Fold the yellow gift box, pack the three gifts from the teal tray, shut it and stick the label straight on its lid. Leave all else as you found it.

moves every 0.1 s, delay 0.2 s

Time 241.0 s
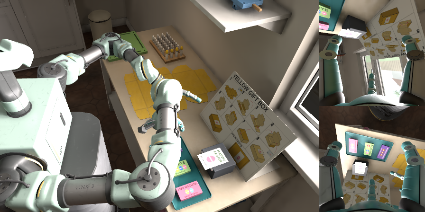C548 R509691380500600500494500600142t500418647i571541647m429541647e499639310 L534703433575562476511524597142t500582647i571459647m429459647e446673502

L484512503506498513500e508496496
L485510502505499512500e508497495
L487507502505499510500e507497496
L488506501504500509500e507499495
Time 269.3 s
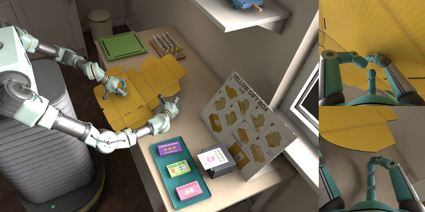C548 R527751483536527589593490466064t500391629i506500643m494500643e448719395 L457758502562578509423562488017t500488639i516491608m484490608e370725543

Lt500516510
Rt500495497 Lt500518511
Rt500492495 Lt500520512
Rt500492495 Lt500522513
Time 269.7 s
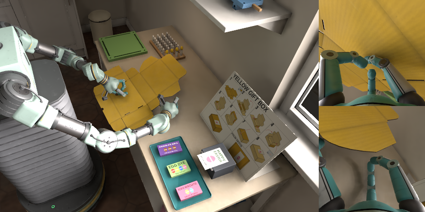C548 R528751483536527589593490466062t500395630i506500643m494500643e448719395 L456759502561578509422562488018t500486638i516491608m484490608e370725543

Rt500492494 L502513501t500524513
L503516501t500526514
L502518501t500528514
Rt500498498 L502520501t500529514
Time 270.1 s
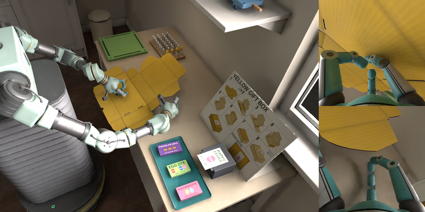C548 R527751483536527589593490466066t500388627i506500643m494500643e448719395 L457759502562578509423563488017t500487639i516491608m484490608e370725543

Rt500501500 Lt500530514
Rt500502500 L502519501t500533514
Rt500502500 Lt500534514
Rt500502499 Lt500535514
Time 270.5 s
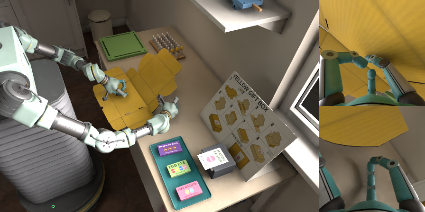C548 R527751483536527590593489466065t500390628i506500643m494500643e448719396 L457760502562578509423562488016t500489641i516491608m484490608e370725543

Lt500535513
Rt500498498 Lt500535513
Rt500494497 Lt500536513
Lt500536513
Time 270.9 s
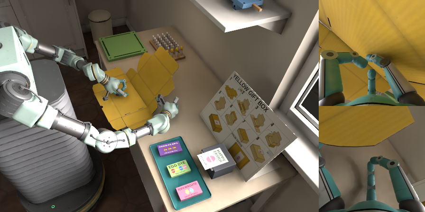C548 R527751483536527590593490466063t500394629i506500643m494500643e448719396 L457759502562578509423562488014t500492643i516491608m484490608e370725543

Rt500493496 Lt500536513
R500497501t500494496 Lt500536513
R499493503501499503500t500495496 L498518500501500499500t500537512
R498490506501498504500t500499499 L498517500501500497500e493505501
R497489506501497506500 L497516500501500496500
R496490503501498507500t500501500 L496516499500500495500t500536512
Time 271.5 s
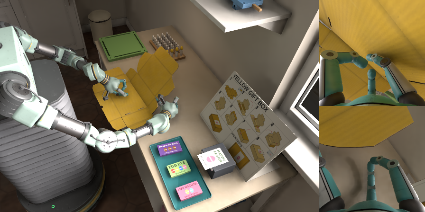C548 R527750484535527590594491467068t500387626i506500643m494500643e448718396 L458759502563577510423563489013t500494644i516491608m484490608e370725543

R493493499501499508500 L495515499501500494500t500536511
R490496496501500508500t500500499 L495515499501499493500
R488496494499501508500t500501499 L494514499501499493500t500534510
R486494492497501507500e505489473 L494514499501500492500
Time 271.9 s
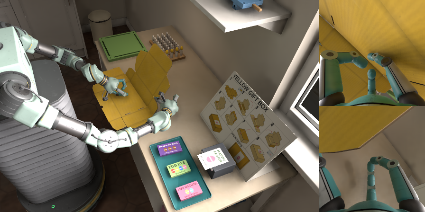C548 R526747484531528591595498469065t500390628i506500643m494500643e449717392 L458758502568572511429569489011t500497645i516491608m484490608e367726544

R485494491495500507500t500501498e507484471 L493514498501500492500t500532510
R484495491494499506500t500498498e507483473 L493514498501500491500
R483496492492498504500t500496497e507483478 L492513498501500490500
R482496494491496503500t500492496 L492512498501500490500t500530509
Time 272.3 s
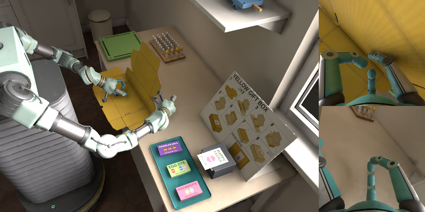C548 R521746481530534589594503467062t500395630i506500643m494500643e451713382 L458757502576564513437577490010t500498645i516491608m484490608e363729543

R482496496489493502500t500492495 L493512498501500491500
R483499497488492502500t500492495 L494513498501500493500
R484501497488493501500 L494514498501500496500t500528509
R485504496489495501500t500498498 Lt500527509
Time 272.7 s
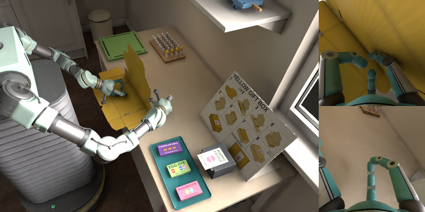C548 R515746479524545586596502472066t500389628i506500643m494500643e455706377 L457756502583554514447584491009t500499645i516491608m484490608e358731543

R485507495491497501500t500498497 Lt500526508
R487508494493498502500 Lt500525508
R487509494495499501500t500500499 Lt500524508
R488509494495499501500t500502500
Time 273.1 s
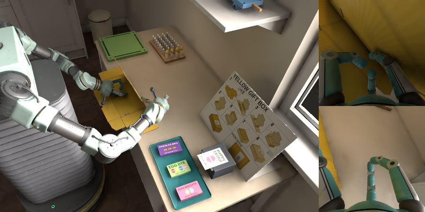C548 R510747477520556580597500476067t500388627i506500643m494500643e457702374 L457756502585551515449586492009t500500646i516491608m484490608e358731543

R490509495496499500500t500502500 Lt500523508
R493506497t500503500
R497504499 Lt500523508
R502501501500499498500t500499499 Lt500523508
